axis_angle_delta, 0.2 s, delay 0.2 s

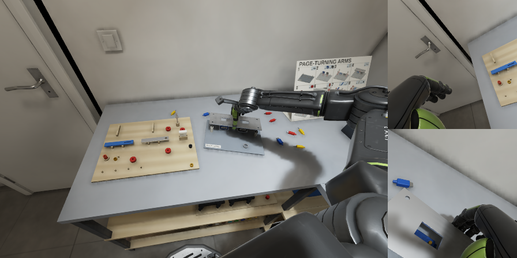R 527 -422 69, 0 0 -100, 86 -52 0, 75, tips 15 2 125, 21 92 125, 4 92 125, -12 93 122, -28 89 109. L 378 272 375, 0 0 -100, -100 0 0, 96, tips 15 12 123, 21 -106 124, 4 -106 125, -13 -107 122, -28 -104 102. Base. Head -23 46. Camera 96 -32 576, 64 -27 -72, -39 -92 0

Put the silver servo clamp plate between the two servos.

right position: 0.1 0.0 -0.7; rotation: -0.59 0.81 -0.01 1.6; gripper: 6.0; thumb: 0.0 1.1 0.0; index: 0.0 -0.6 0.1; middle: 0.0 -0.3 0.0; ring: 0.0 -0.1 0.0; little: 0.0 0.0 0.0
left position: 0.0 0.0 0.0
base: 0.0 0.0 0.0
